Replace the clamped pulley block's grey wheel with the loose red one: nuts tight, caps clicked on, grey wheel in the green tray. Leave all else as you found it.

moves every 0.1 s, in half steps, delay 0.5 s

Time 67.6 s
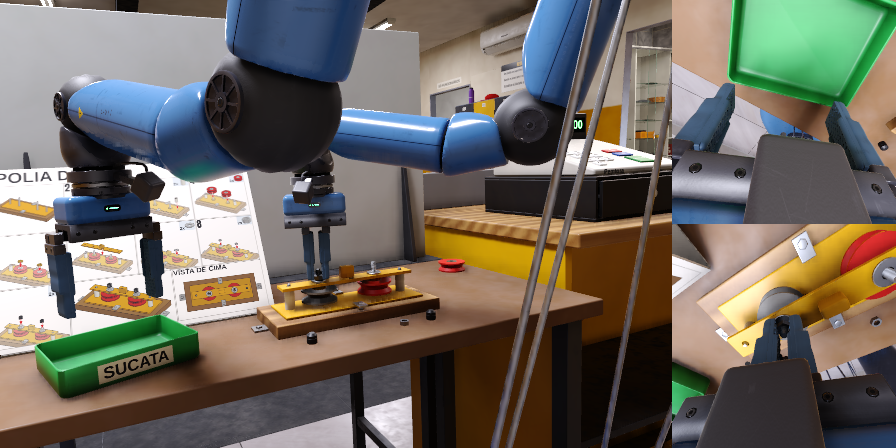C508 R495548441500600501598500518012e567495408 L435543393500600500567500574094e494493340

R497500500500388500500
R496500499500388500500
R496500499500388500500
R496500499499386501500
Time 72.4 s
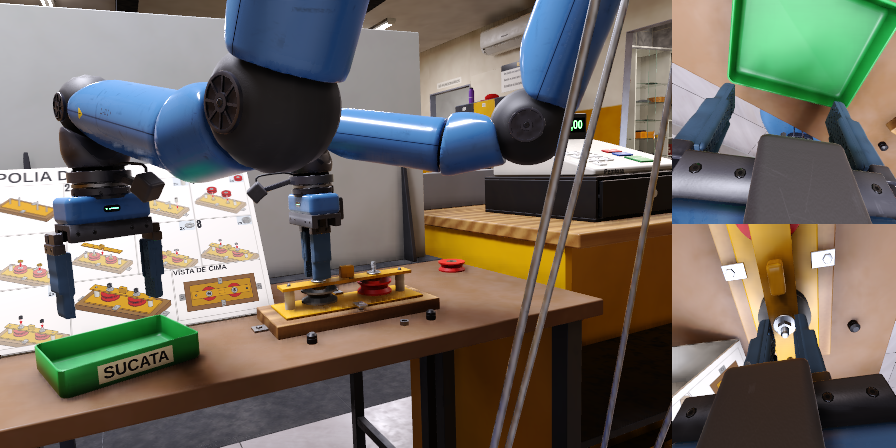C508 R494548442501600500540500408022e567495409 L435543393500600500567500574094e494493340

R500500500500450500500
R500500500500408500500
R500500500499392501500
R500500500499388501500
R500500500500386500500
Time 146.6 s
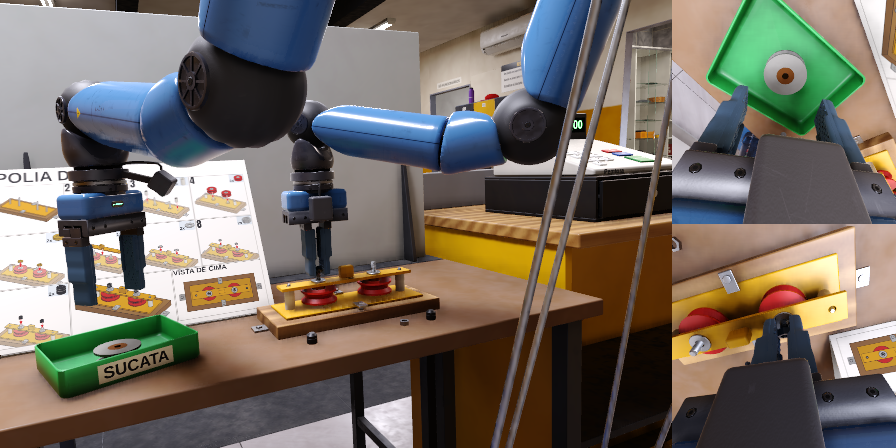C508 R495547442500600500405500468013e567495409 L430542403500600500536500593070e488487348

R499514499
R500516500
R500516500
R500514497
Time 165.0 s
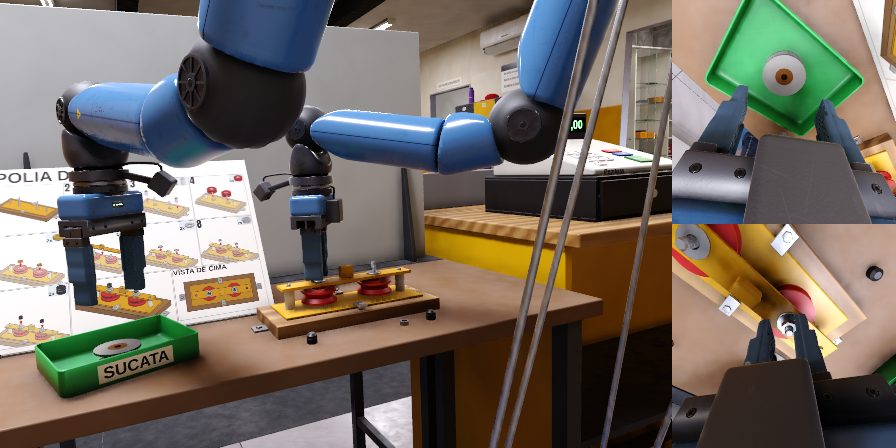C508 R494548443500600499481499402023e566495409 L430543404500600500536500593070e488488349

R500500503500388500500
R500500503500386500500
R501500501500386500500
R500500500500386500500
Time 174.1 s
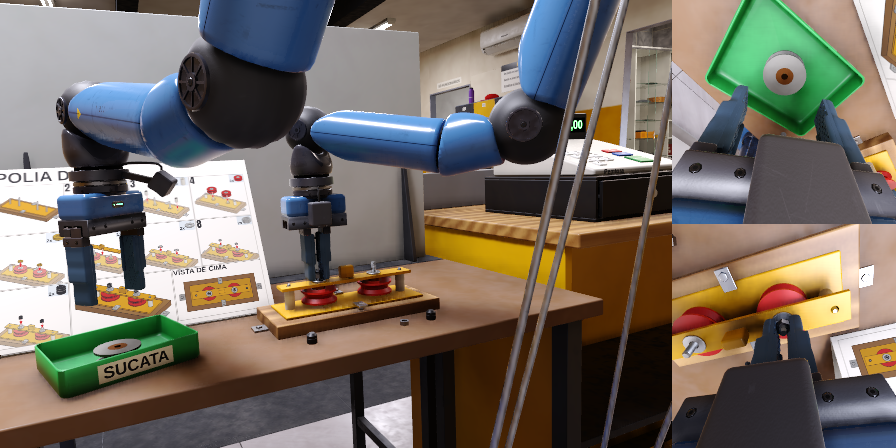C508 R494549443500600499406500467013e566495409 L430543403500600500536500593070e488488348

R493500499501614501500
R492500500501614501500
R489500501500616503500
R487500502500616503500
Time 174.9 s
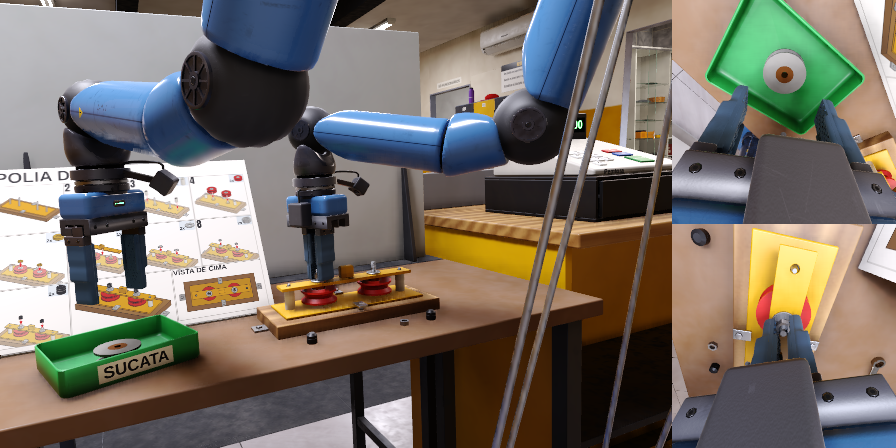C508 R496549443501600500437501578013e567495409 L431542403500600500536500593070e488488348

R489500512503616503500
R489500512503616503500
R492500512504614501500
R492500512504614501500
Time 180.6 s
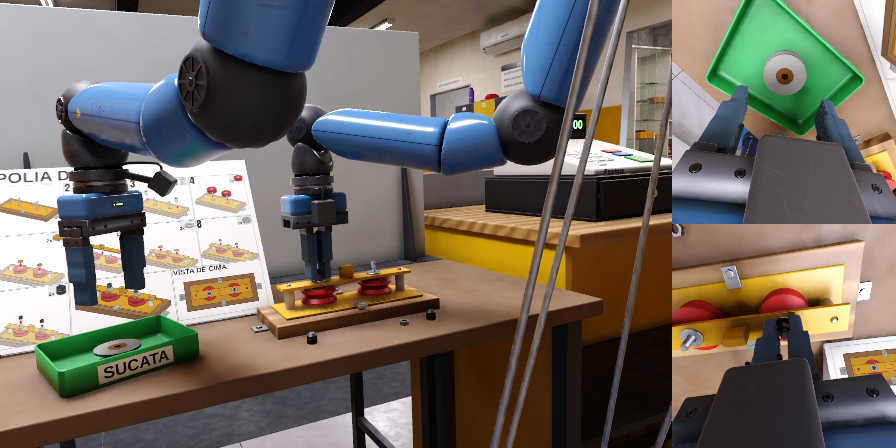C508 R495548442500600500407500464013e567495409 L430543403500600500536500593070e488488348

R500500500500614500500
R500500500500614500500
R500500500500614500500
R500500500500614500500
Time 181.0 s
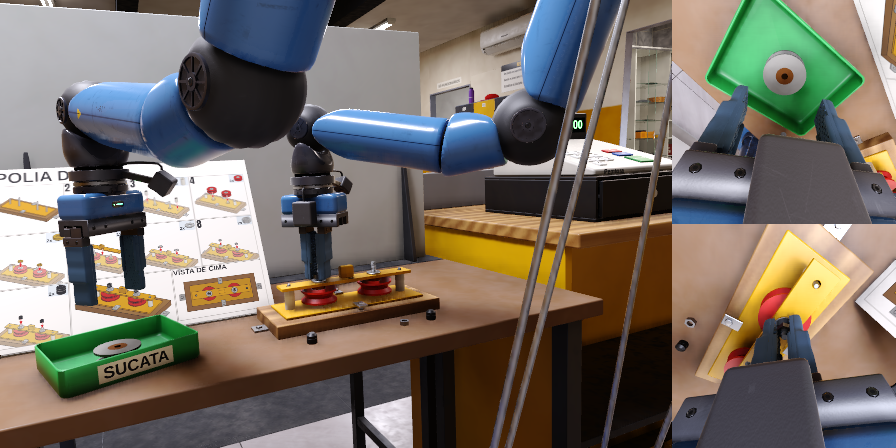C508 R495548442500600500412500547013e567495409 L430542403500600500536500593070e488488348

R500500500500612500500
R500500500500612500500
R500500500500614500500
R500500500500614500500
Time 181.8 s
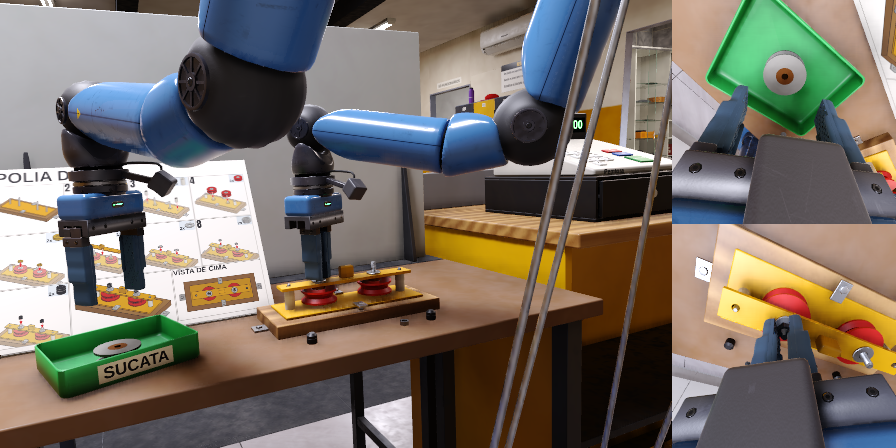C508 R495548442500600500562500578013e567495409 L430543403500600500536500593070e488488348

R500500500500614500500
R499500499500614500500
R499500499500614500500
R499500499500614500500
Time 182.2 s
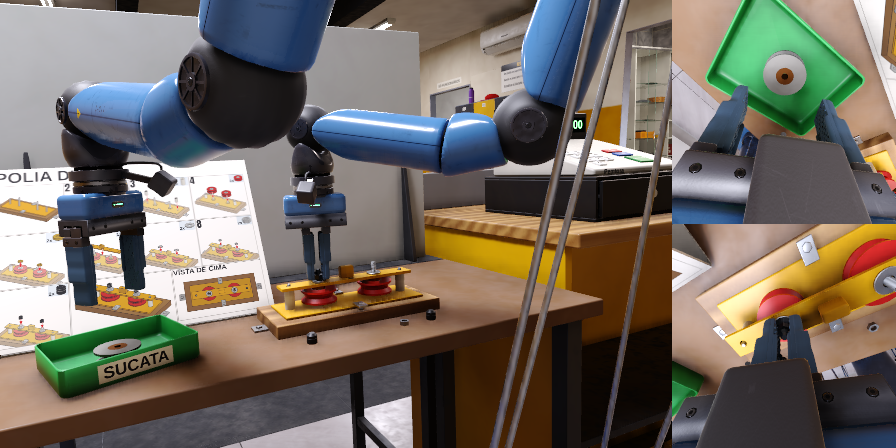C508 R495548442500600500600500503013e567495409 L430543403500600500536500593070e488488348

R500500500500606500510
R500500500501564501500
R500500500501522501500
hold
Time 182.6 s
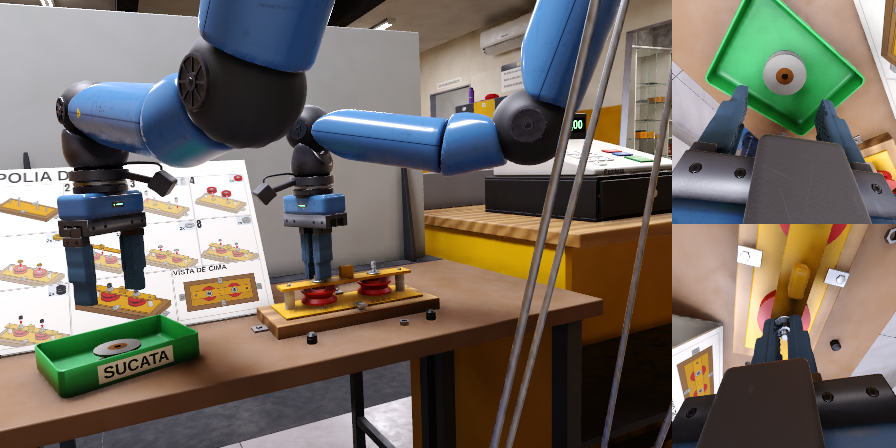C508 R495548442501600500566500425013e567495409 L430543403500600500536500593070e488488348

hold
hold
R500500500501492499500
R500500500501450499500
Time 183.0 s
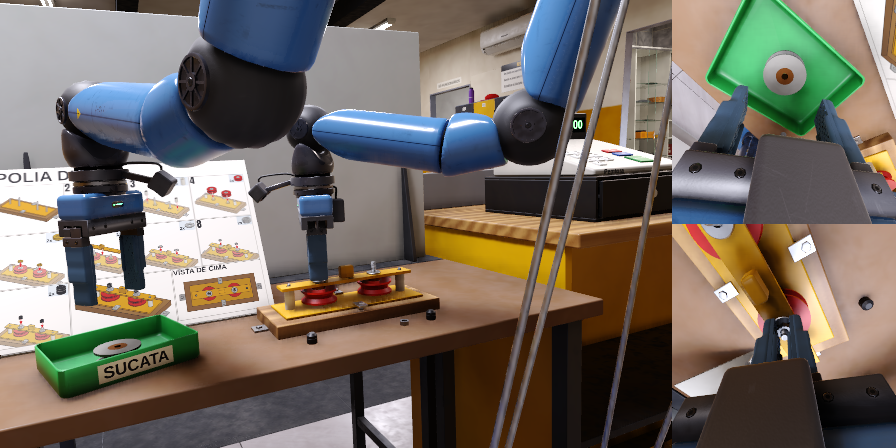C508 R495548442500600500511500401013e567495409 L430543403500600500536500593070e488488348

R500498500500408500500
R500498500499390499500
R501500499499388499500
R500500500500386500500
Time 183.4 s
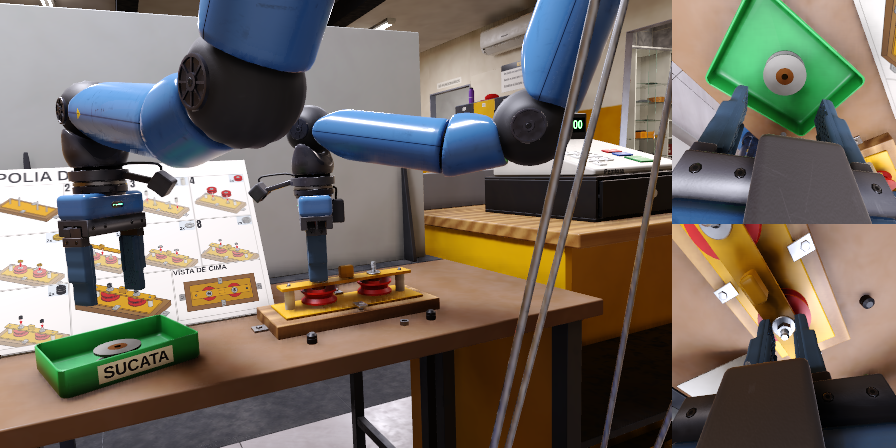C508 R495549442500600500511500401023e567495409 L430543403500600500536500593070e488488348

R500500500500386500500
R500500500500388500500
R501500499500388500500
R501498499500386500500
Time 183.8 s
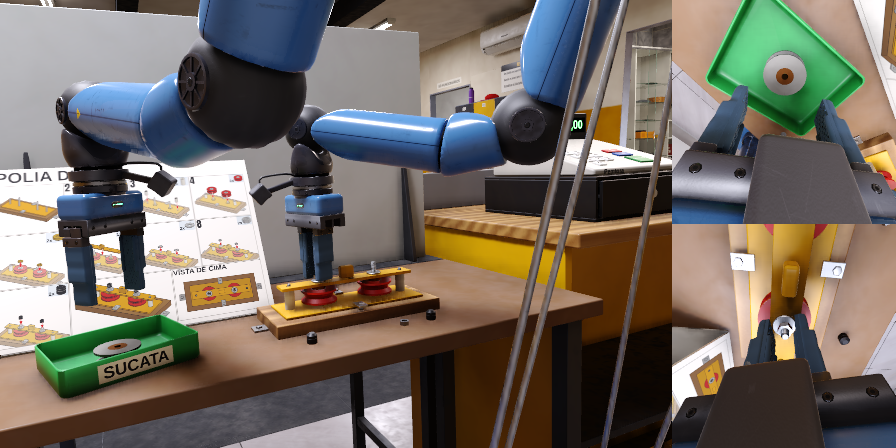C508 R494548442501600500572500430023e567495409 L430543403500600500536500593070e488488348

R500498500500386500500
R500500500500386500500
R500500500499386499500
R500500500499386499500
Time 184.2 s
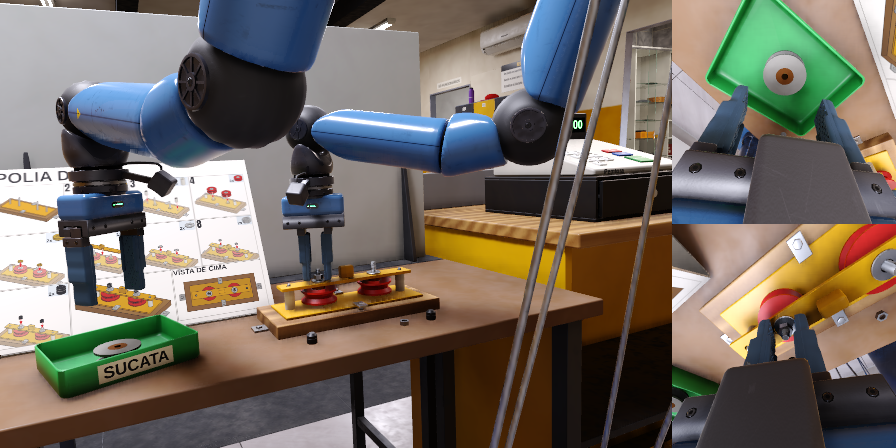C508 R494549442500600501600500510023e567495409 L430543403500600500536500593070e488488348

R500498500500388500500
R500500500500388500500
R500500500500386500500
R500498500500386500500
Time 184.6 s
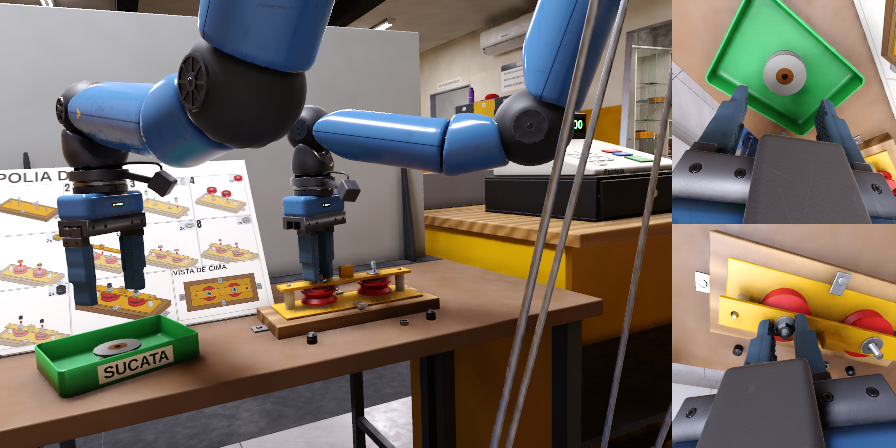C508 R495549442500600500556500583023e568495408 L430543403500600500536500593070e488488348

R501498499500388500500
R500500500500386500500
R500500500500386500500
R500500500500388500500
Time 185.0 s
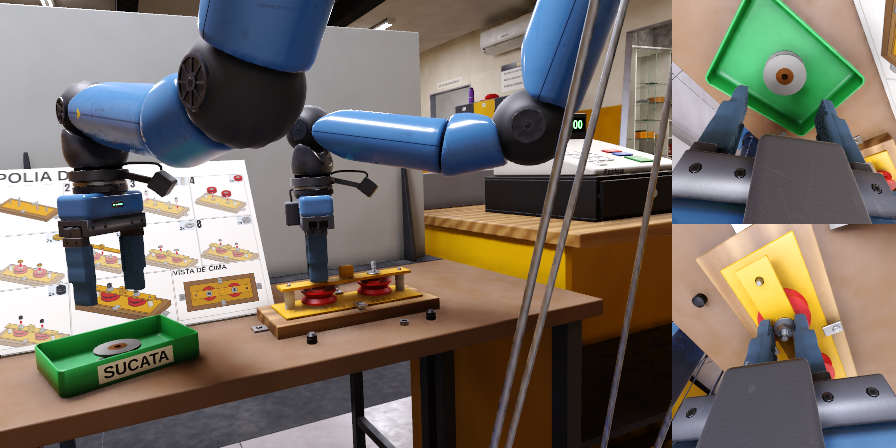C508 R494549442500600500473500596023e567495409 L430543403500600500536500593070e488488348

R501500499500388500500
R501500499500386500500
R500500500500394500478
R500498500500434500500
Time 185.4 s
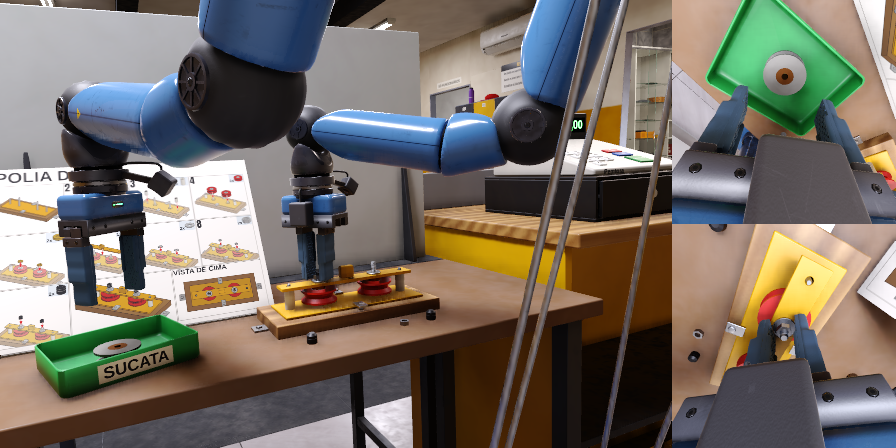C508 R494549442500600500409500541023e567495409 L430543403500600500536500593070e488488348

hold
hold
hold
R500500500499500501500
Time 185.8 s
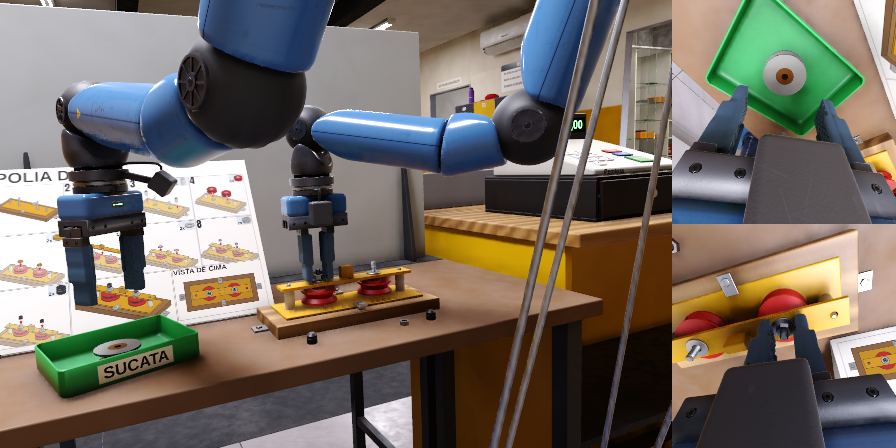C508 R495549442501600500409500457023e567495409 L430543403500600500536500593070e488488348

R500500500499508501500
R500500500500548500500
R500500500500592500500
R499500499500610500500
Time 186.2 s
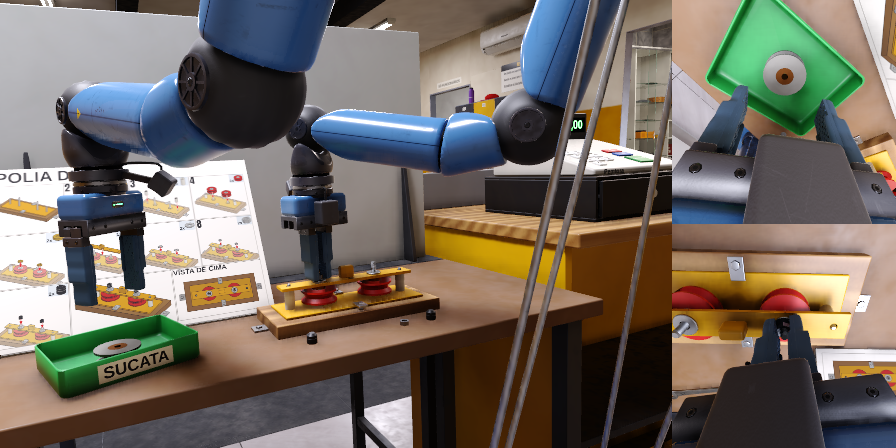C508 R495548442501600500419501441013e567495409 L430543403500600500536500593070e488488348

R499500499500612500500
R499500499500614500500
R499500499500614500500
R499500499500614500500
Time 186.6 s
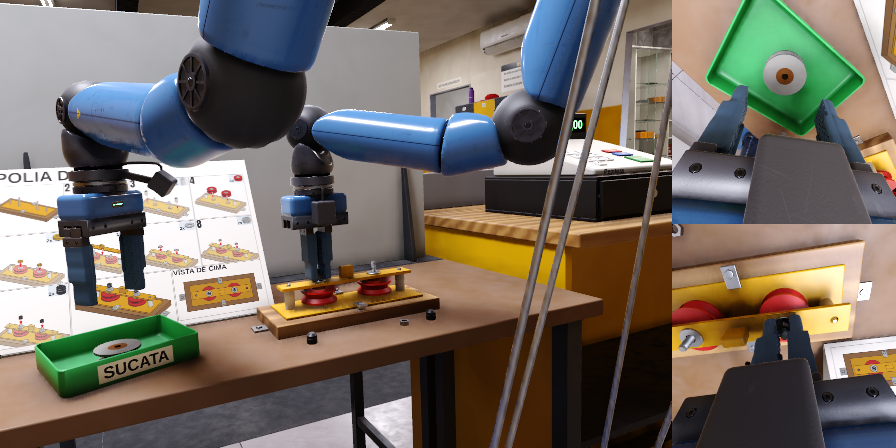C508 R495548442500600500407500464013e567495409 L430543403500600500536500593070e488488348

R499500499500614500500
R499500499500614500500
R499500499500614500500
R499500499500612500500
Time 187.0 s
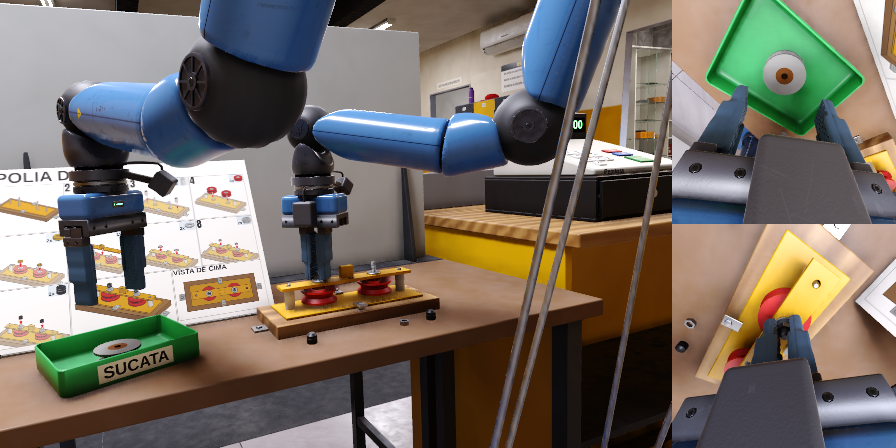C508 R495548442500600500412500548013e567495409 L430542403500600500536500593070e488488348

R499500499500612500500
R500500500500614500500
R500500500500614500500
R500500500500614500500
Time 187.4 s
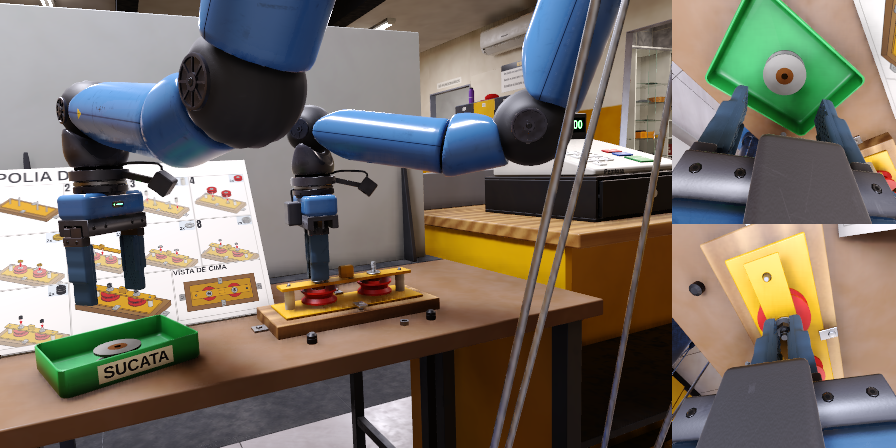C508 R495549442500600500481500598013e567495409 L430542403500600500536500593070e488488348

R499500499500614500500
R500500500500614500500
R500500500501614501500
R500500500501614501500
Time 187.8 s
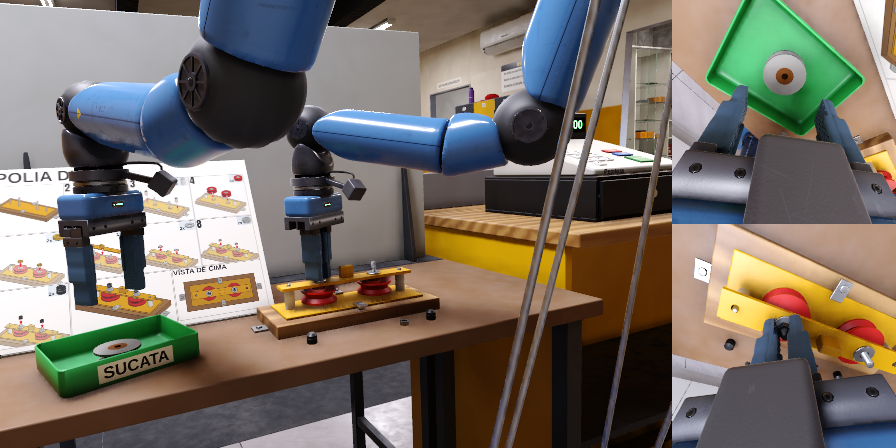C508 R495549442500600500563500578013e567495409 L430543403500600500536500593070e488488348

R500500500500614500500
R500500500500614500500
R500500500500614500500
R500500500500614500500
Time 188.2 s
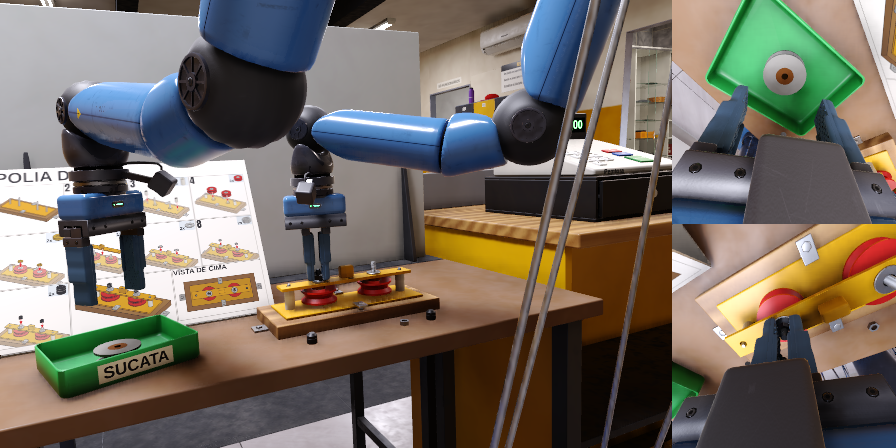C508 R495549442500600500600500502013e567495409 L430543403500600500536500593070e488488348

R500500500500606500500
R500500500500564500500
R500500500500522500500
hold
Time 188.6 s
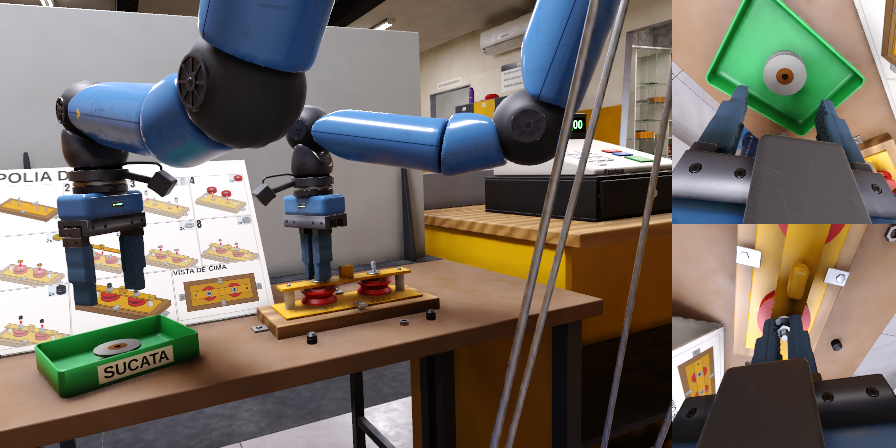C508 R495549442500600500565500424013e567495409 L430543403500600500536500593070e488488348

hold
R500500500500516500500
R500500500500532500500
R500500500500522500500
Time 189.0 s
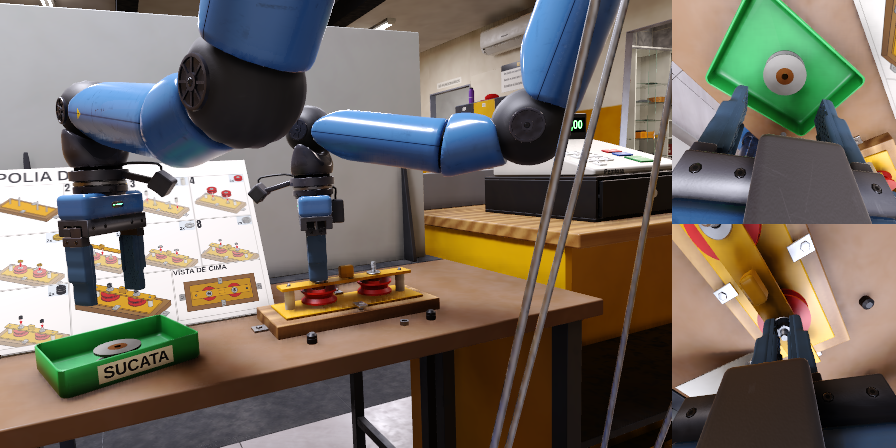C508 R495549442501600500509500400013e567495409 L430543403500600500536500593070e488488348

hold
R500500500500502500500
hold
hold
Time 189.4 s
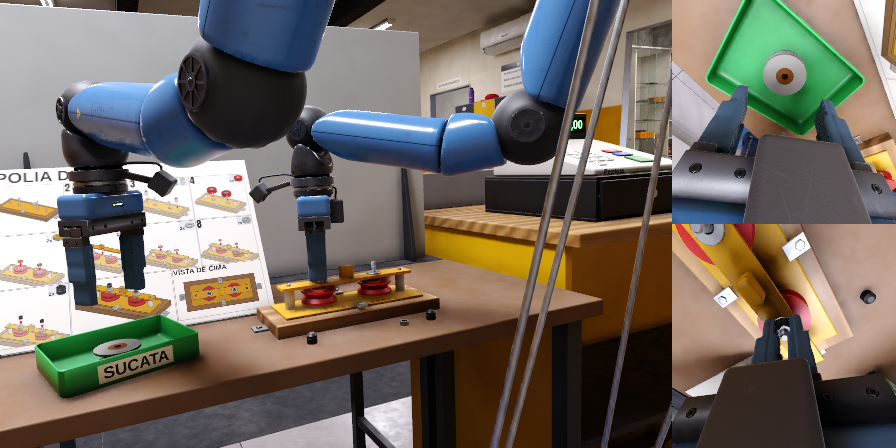C508 R495549442500600500500500400013e567495409 L430543403500600500536500593070e488488348

R500500500500500500510
hold
hold
hold
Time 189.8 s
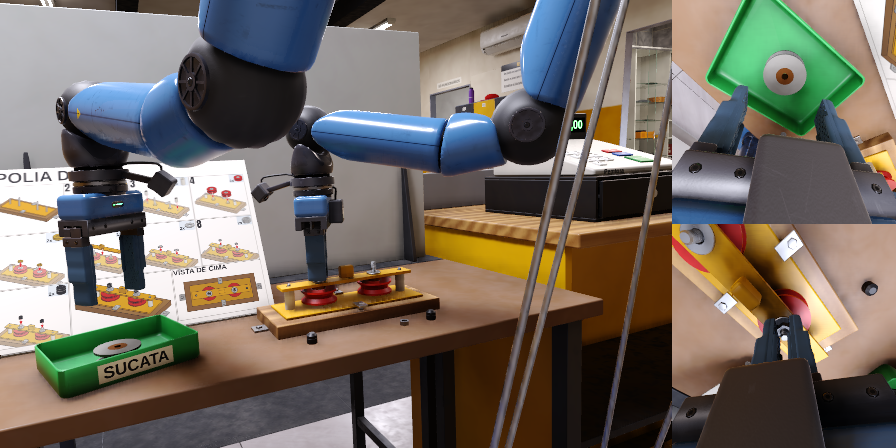C508 R495549442501600500493500400013e567495409 L430543403500600500536500593070e488488348

R500500500501492501500
R500500500501456501500
R501500499500418500500
R501498499500402500500
R500500500500398500500
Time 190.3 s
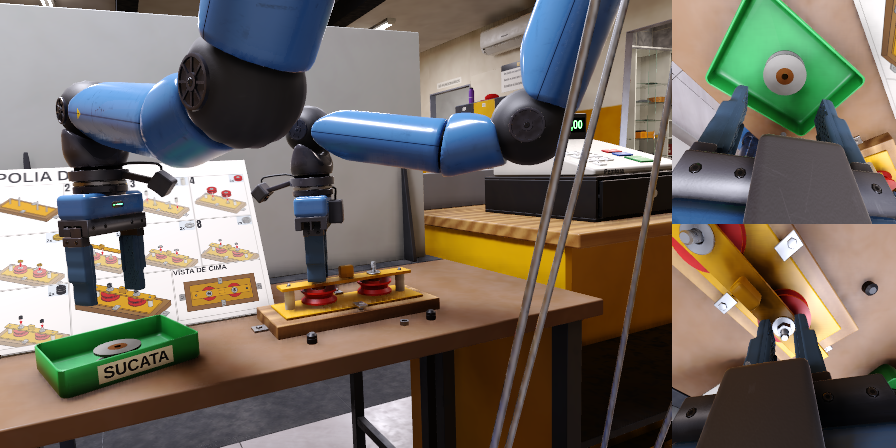C508 R495549442501600499493500400022e567495409 L430543403500600500536500593070e488488348

R500500500500398500500
R500498500500398500500
R500500500500398500500
R500500500500398500500
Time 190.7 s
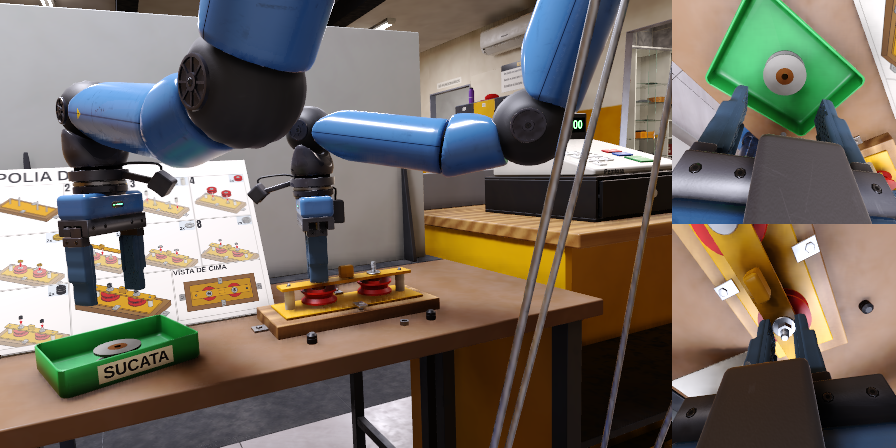C508 R495549442500600500526500403023e567495409 L430543403500600500536500593070e488488348

R500498500500398500500
R500500500500398500500
R500500500500398500500
R500500500500398500500
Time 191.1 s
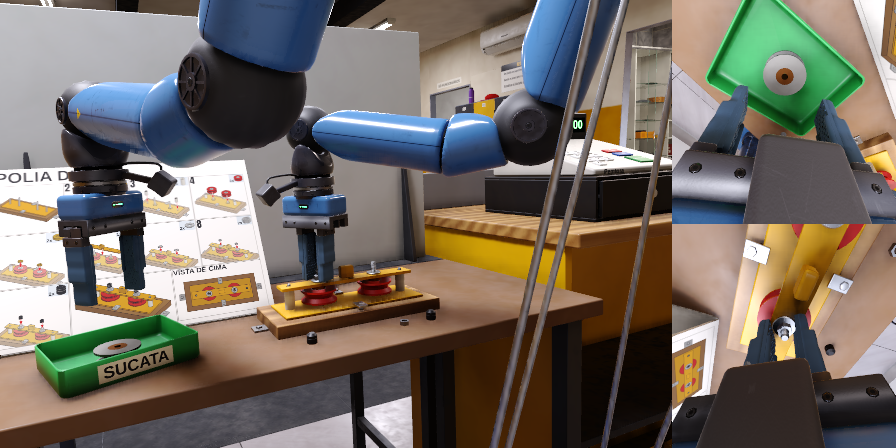C508 R495549442500600500586500450023e567495409 L430543403500600500536500593070e488488348

R500498500500398500500
R501498499500398500500
R500500500500398500500
R500500500500406500478
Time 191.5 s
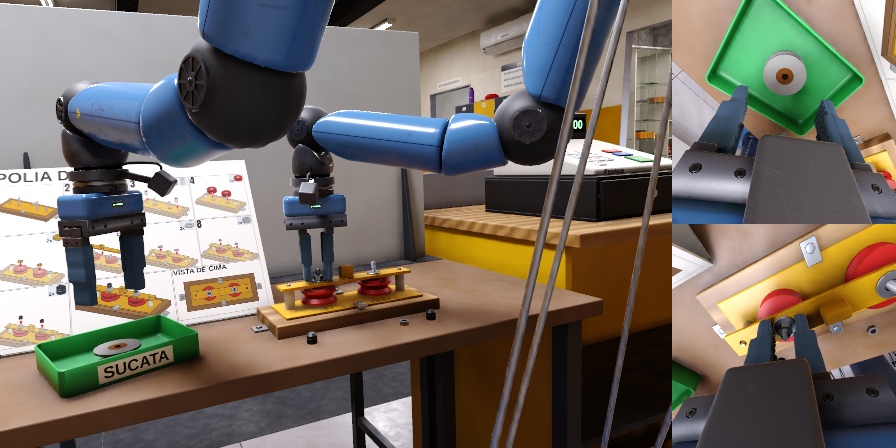C508 R494549442500600500597500526023e567495409 L430543403500600500536500593070e488488348

R500498500500442500500
R501500499500480500500
hold
R500500500
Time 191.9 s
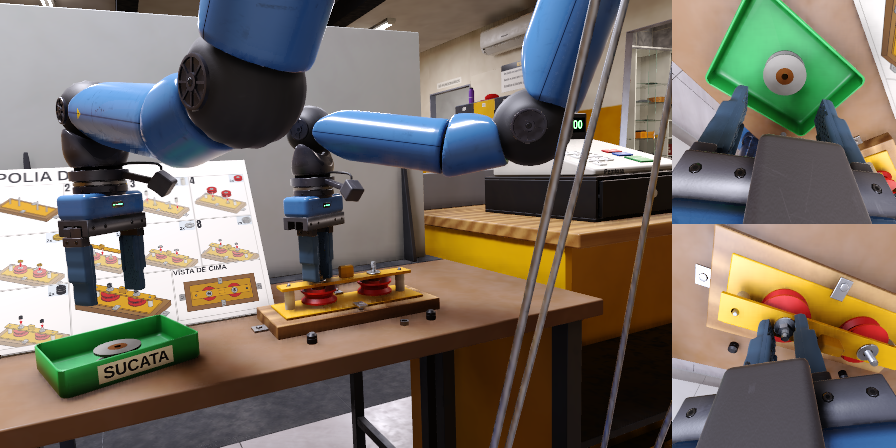C508 R495549442499600500550500587023e568495409 L430543403500600500536500593070e488488348

hold
R500498500500508500500
R500498500500548500500
R500500500500592500500
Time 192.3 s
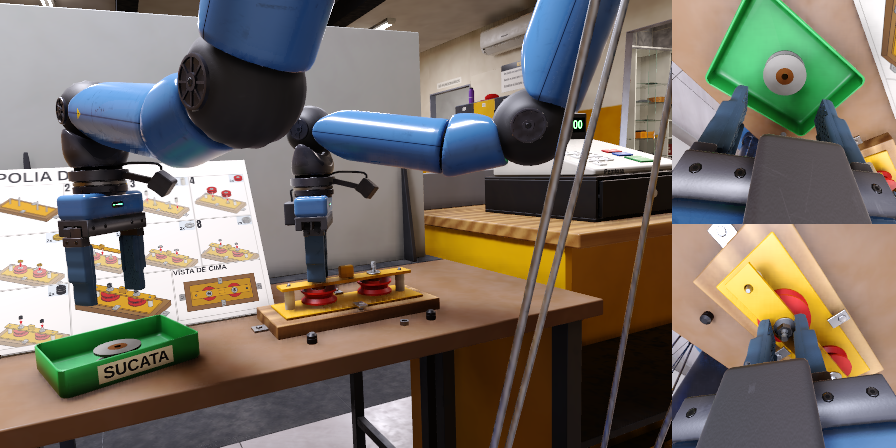C508 R495549442500600500507500600023e567495409 L430543403500600500536500593070e488488348

R500500500500610500500
R500500500500604500500
R500500500500564500500
R500498500500522500500
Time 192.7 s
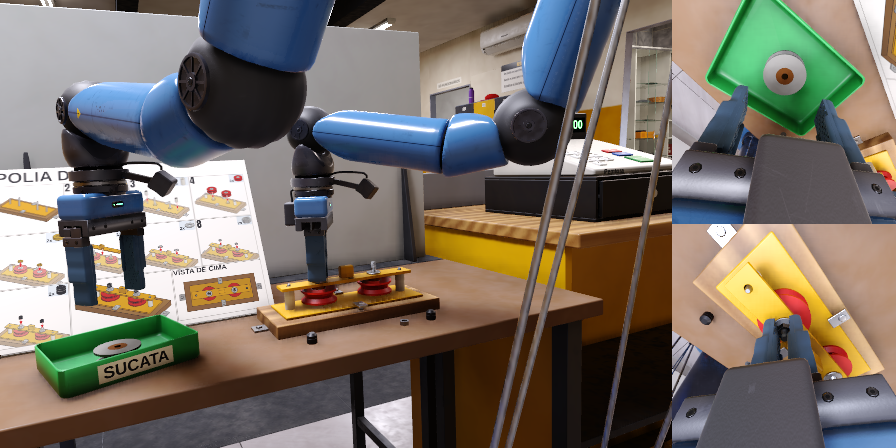C508 R495549442500600500509500600013e567495409 L430543403500600500536500593070e488488348

hold
hold
hold
hold
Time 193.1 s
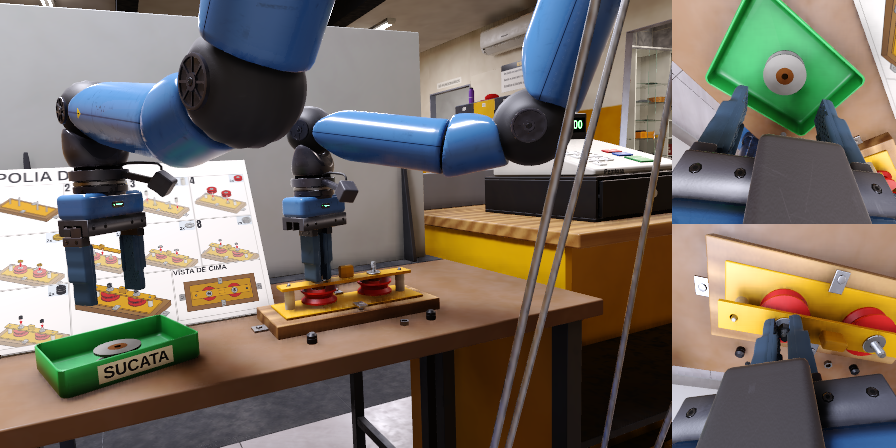C508 R495549442500600500575500567013e567495409 L430542403500600500536500593070e488488348

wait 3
R499498499500530500500
R499498499500558500500
R499498499500566500500
R499498499500564500500
R499498499500540500500
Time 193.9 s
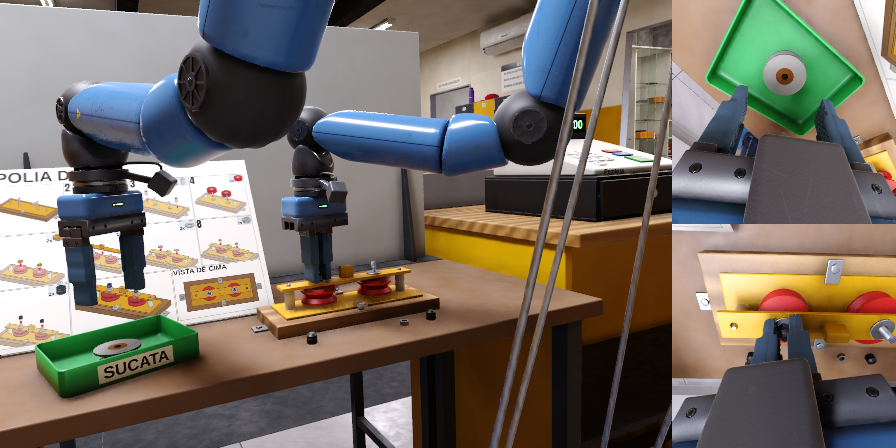C508 R495549442500600500581500559013e567495409 L430543403500600500536500593070e488488348

R499498499500514500500
hold
hold
R499498499499502501510
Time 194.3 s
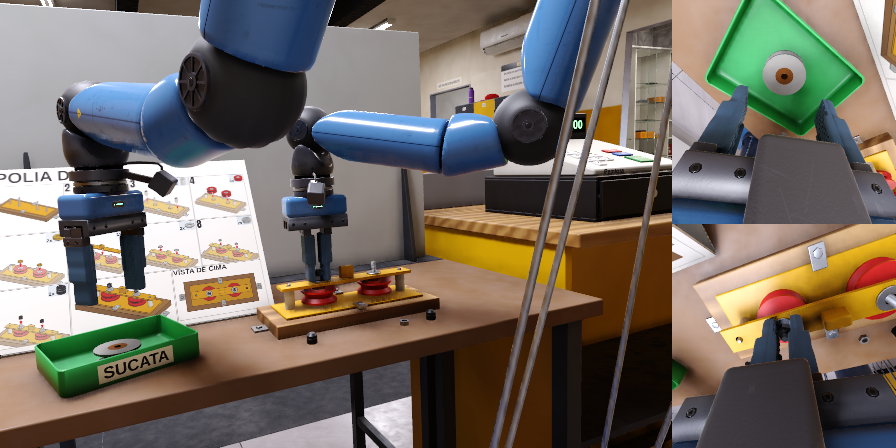C508 R495549442500600500597500523014e567495409 L430543403500600500536500593070e488488348

R499498499499500501508
R499498499501500501500
hold
hold
hold
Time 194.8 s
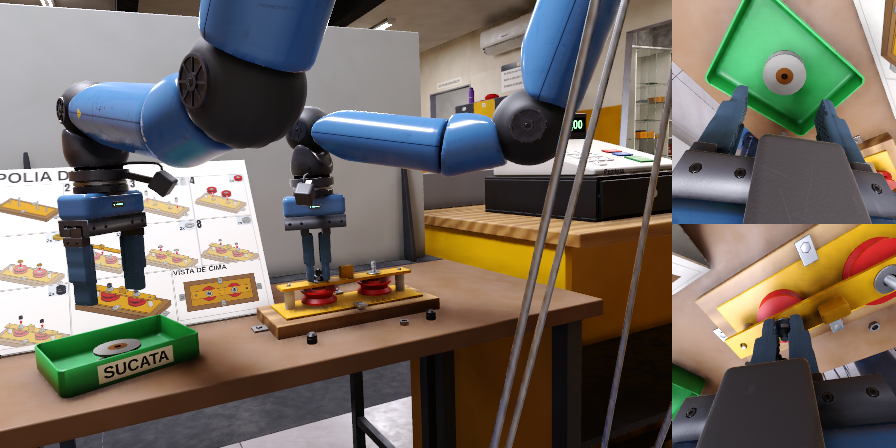C508 R495549442501600500599499511014e567495409 L430543403500600500536500593070e488488348

hold
hold
hold
hold
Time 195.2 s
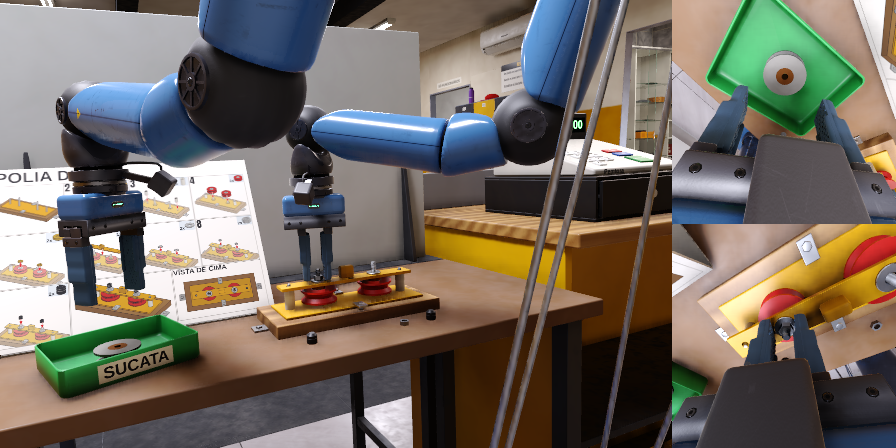C508 R494549442500600501599500510022e567495409 L430543403500600500536500593070e488488348

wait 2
R501492501
R501482501
R500472500
R501468499500496500503
R517472493500476500500
R533484487499452499500
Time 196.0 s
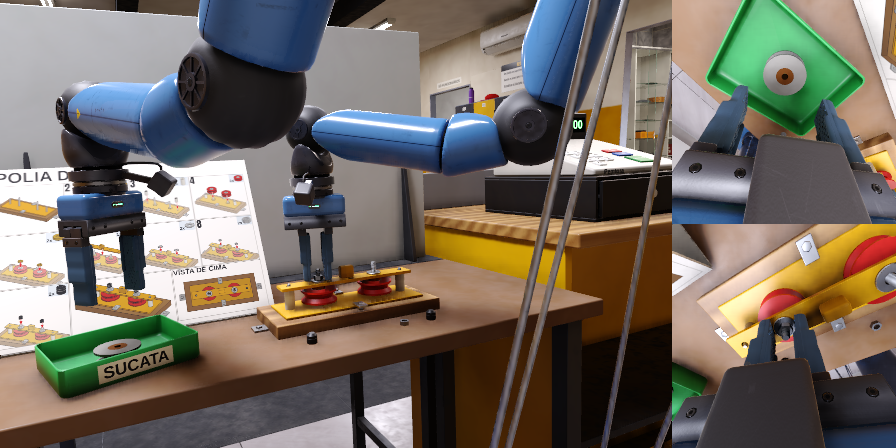C508 R494549442500600501599500511022e567495409 L430543403500600500536500593070e488488348

R549502482499430499500
R560516478500416500500
R564524477500408500500
R564526477500406500500
